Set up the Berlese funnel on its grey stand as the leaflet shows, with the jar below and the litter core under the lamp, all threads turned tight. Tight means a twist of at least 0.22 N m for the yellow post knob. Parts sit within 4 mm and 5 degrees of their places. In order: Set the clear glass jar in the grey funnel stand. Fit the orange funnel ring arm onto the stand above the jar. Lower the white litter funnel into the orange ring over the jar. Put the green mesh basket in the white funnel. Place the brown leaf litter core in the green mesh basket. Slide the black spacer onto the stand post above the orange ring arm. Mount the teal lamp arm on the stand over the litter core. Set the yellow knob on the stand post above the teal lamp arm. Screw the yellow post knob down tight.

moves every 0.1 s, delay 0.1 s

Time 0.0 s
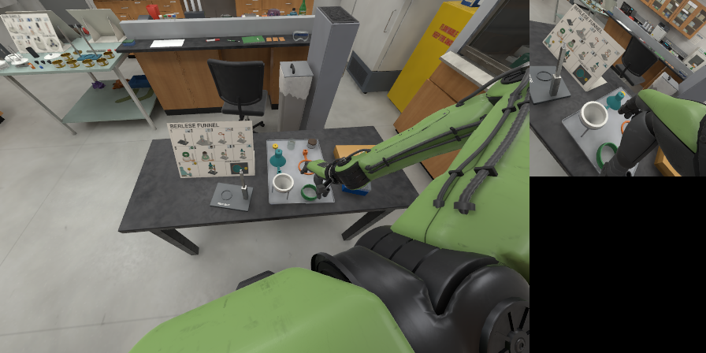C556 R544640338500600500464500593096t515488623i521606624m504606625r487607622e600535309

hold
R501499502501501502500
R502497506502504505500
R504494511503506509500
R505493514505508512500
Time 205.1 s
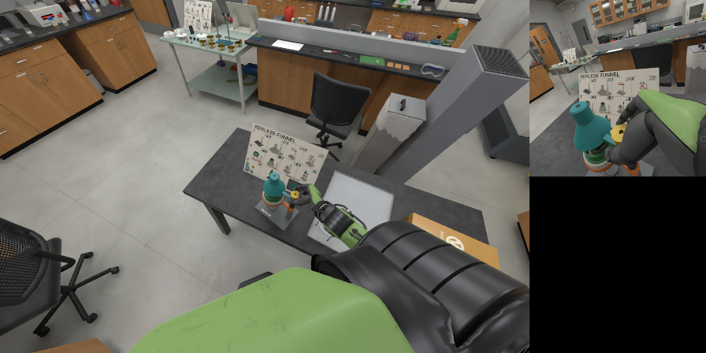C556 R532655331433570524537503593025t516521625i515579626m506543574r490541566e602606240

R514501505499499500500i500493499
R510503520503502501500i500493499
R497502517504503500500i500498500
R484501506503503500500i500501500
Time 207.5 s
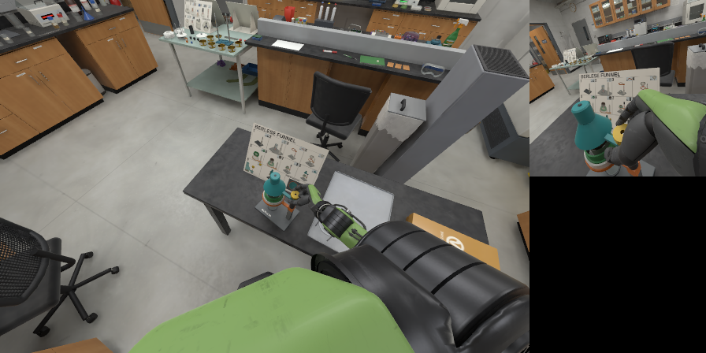C556 R531655332433570526538502593025t516522625i515579626m506543574r490541566e602607240

R515501505499499500500i500492499
R510502520503502500500t500499500i500493499
R496501517504503500500i500499500
R484501506503503500500i500501500
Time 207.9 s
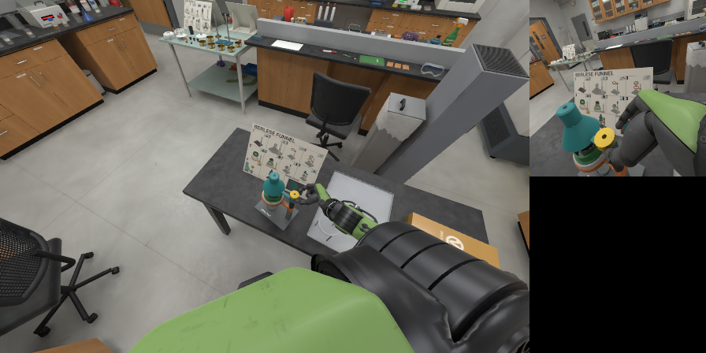C556 R535656336433570526538502592025t513517625i515571625m506543574r490541566e603605244

R481500508503503500500t502504500
R482499512503503500500t504505500i500501500
R483499498501501500500t506508499
R486500481498498500500t505509499
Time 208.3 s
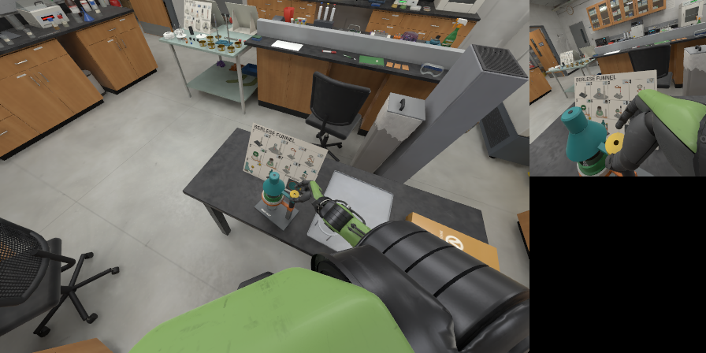C556 R529655338434569531541499591026t514517625i515573625m506543574r490541566e593615240

R501499482498497500500t501503500
R516498492498498500500t499499500
R521499493496498500500
R519501490495498500500t499498500
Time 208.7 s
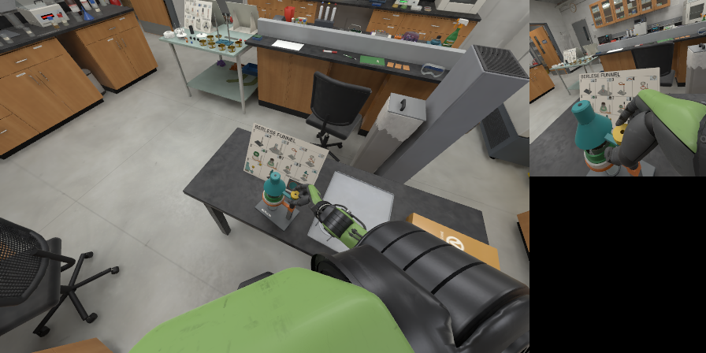C556 R531655332433570526537502593024t516522624i516579626m506543574r490541566e602606240

R512501497i499492499
R505501507501500500500i499492499
R494501510503502500500i500498500
R486501508503503500500i500501500
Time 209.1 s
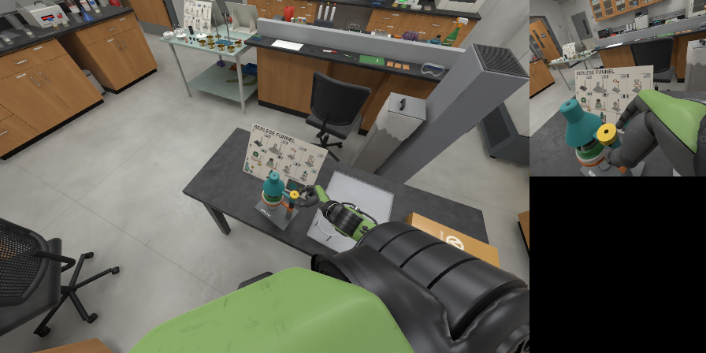C556 R534655333433570524537503593022t515520624i515572625m506543574r490541566e603605243

R489500505502502500500
hold
hold
hold
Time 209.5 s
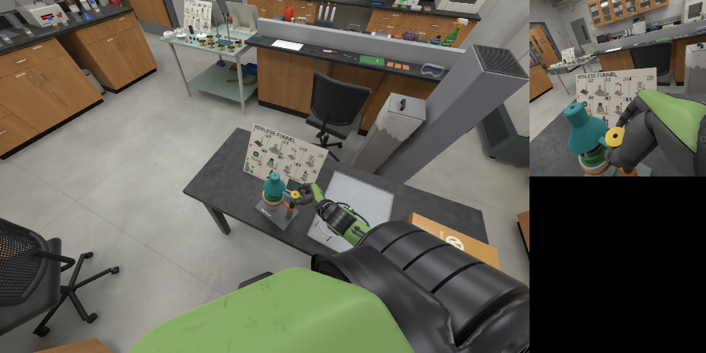C556 R531655334433569527539501592023t515520624i515573625m506543574r490541566e599609241

R499500500499501496500
R498499500497503492500
R497498500496504488500
R497498501494504486500
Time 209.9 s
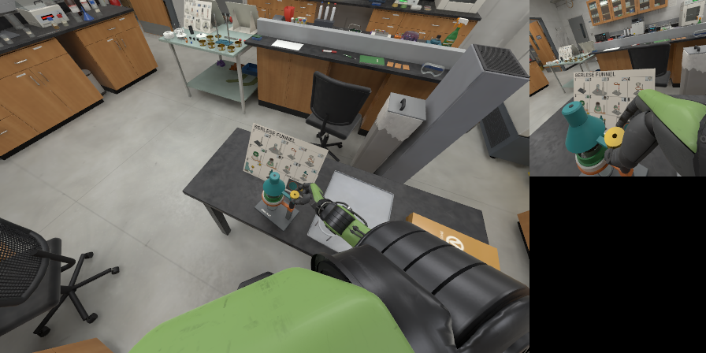C556 R531655334442577527542500591023t515520624i515573625m506543574r490541566e595613240

R498498501493503484500
R498498501492500484500
R497499501492497484500
R497499501493494484500
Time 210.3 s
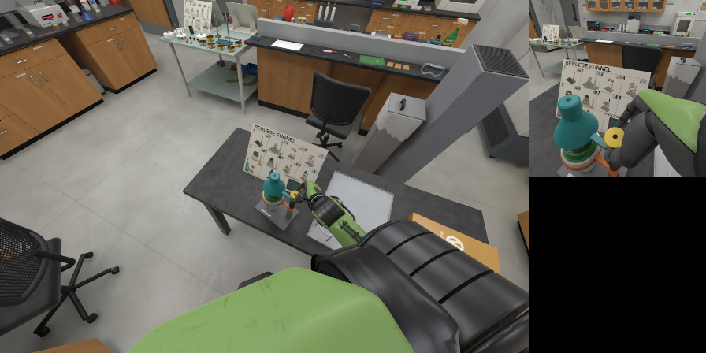C556 R531655334462591518543500590023t515520624i515573625m506543574r490541566e583622243

R497499501494491485500
R497499501495489486500
R497500501495488487500
R497500501496488488500
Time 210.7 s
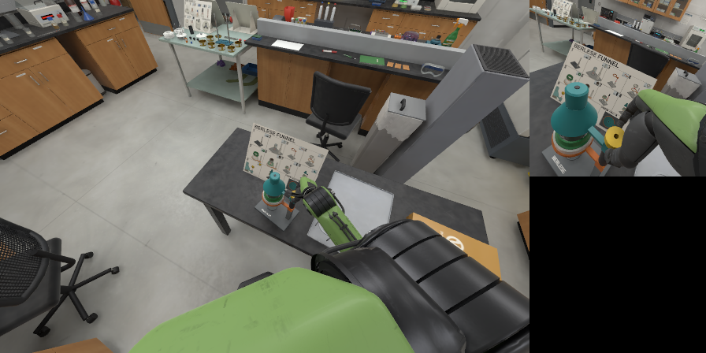C556 R531655334481598506528500596023t515520624i515573625m506543574r490541566e575627248

R498499501497486488500
R498500501498485489500
R498500501499485490500
R498500500499485490500
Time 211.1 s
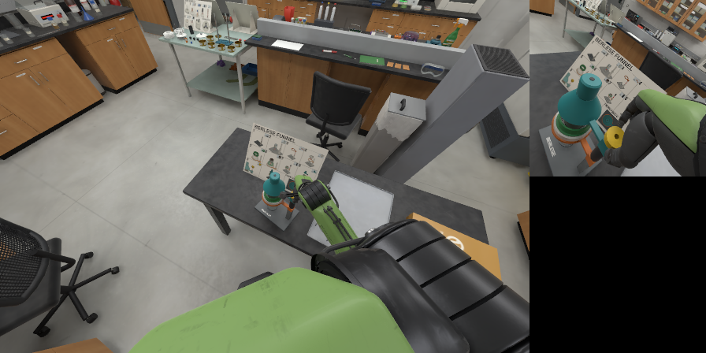C556 R531655334498600500507500600023t515520624i515573625m506543574r490541566e571629251

R498500500500485490500
R497500500501485491500
R497500499501485491500
R498499499502484491500
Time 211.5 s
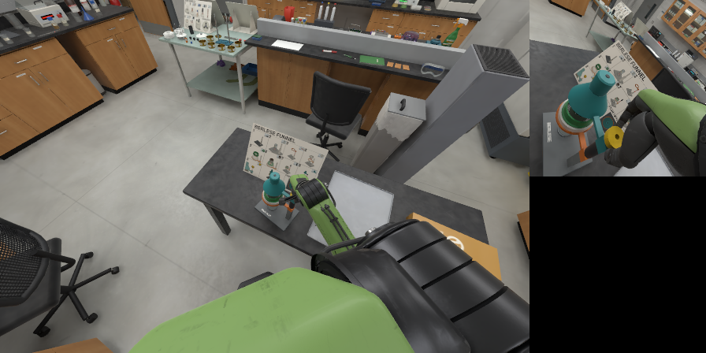C556 R530655334512599502484500599023t515520624i515573625m506543574r490541566e568630251

R498500499502484491500
R498501498502485491500
R498500499503485491500
R498500498504484491500
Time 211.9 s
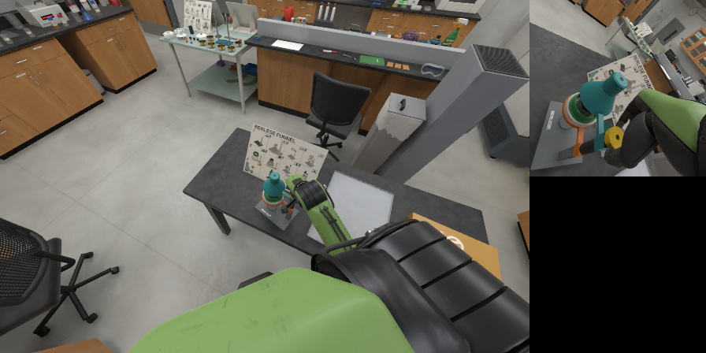C556 R530655334524596510461500592023t515520624i515573625m506543574r490541566e567630249

R499501498505484491500
R499501498505485492500
R499501498505487493500
R499501498505488493500
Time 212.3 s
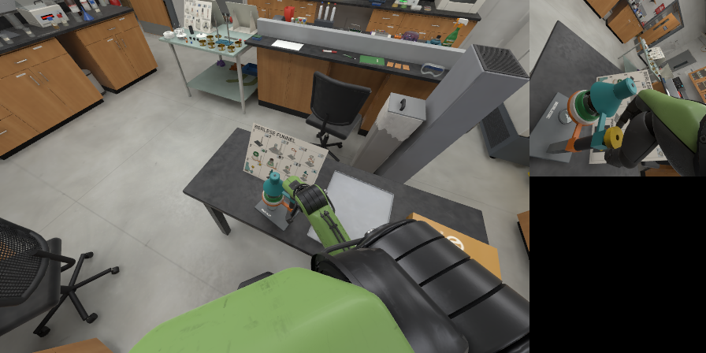C556 R530655334532592522443500582023t515520624i515573625m506543574r490541566e568630245

R499501498504491495500
R499500499503494497500
R500500499502497498500
R500500500
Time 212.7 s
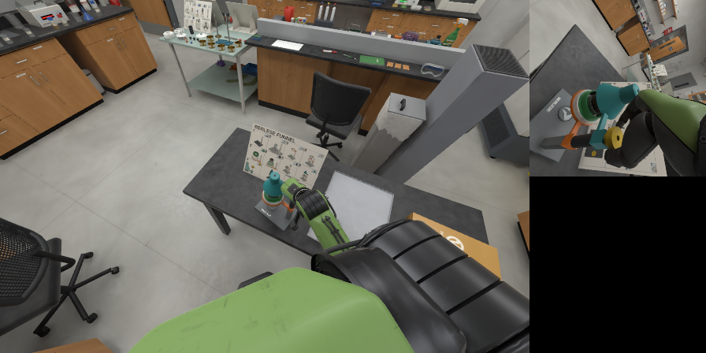C556 R530655334535588532433500574023t515520624i515573625m506543574r490541566e569629242

R500500500500500500500
R499500500t499504500i500497500
Ri500496500
Rt500504500
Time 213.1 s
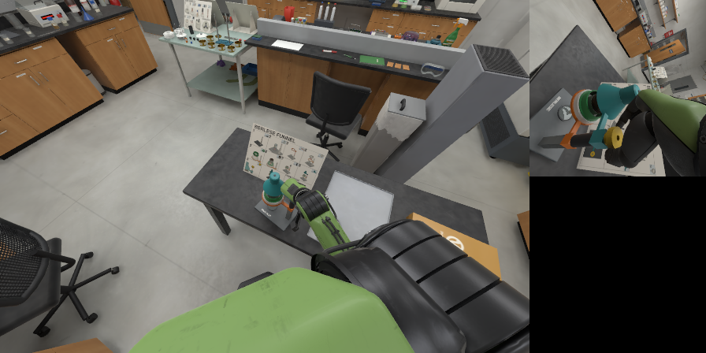C556 R530655334535588532433500574019t515523624i515571625m506543574r490541566e569629242

Rt500504500i500496500
Ri501497500
Rt501511498i502489498m500500498r500500498
Rt502519495i503482495m500500497r500500497
Rt502520494i503480494m500500497
Rt502522494i503479494m500500497r500500497
Ri502479494m500500497r500500497
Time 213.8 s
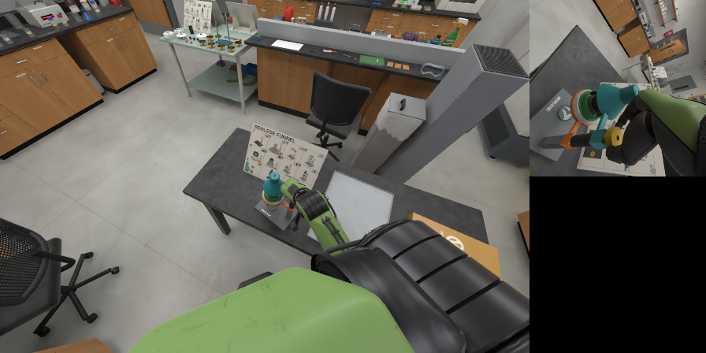C556 R530655334535588532433500574016t515525624i516569625m507543570r490541563e568629242

Rm500500497
Rm500500497r500500497
hold
R500500500i503480494m500500497r500501497
R500500501499503501500
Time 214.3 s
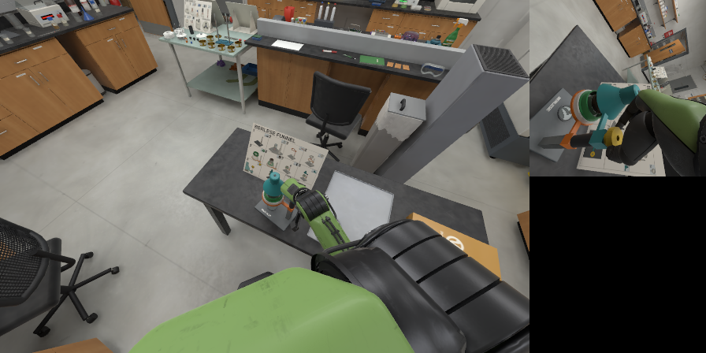C556 R530655334535588532433500574016t515525624i515569625m507543566r490541559e569629242

R500500501497506503500
R500500501496509505500m500501498r500501498
R500500502495511506500
R501499502495513507500
